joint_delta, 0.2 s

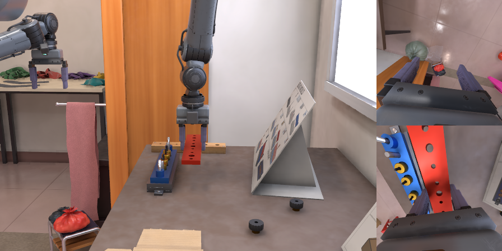R joints 23 95 -79 105 -35 -8 -78, 204 -559 99, 0 -1 -100, -11 -99 1, 52. L joints 26 -13 -43 86 21 -115 24, 457 -75 249, 0 0 -100, 0 100 0, 94. Torso joints 559. Base. Camera -973 -480 466, 97 -5 -25, -5 -100 0

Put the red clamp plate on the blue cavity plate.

R510503522576460450552490 L500500500500500500500500 B500500500
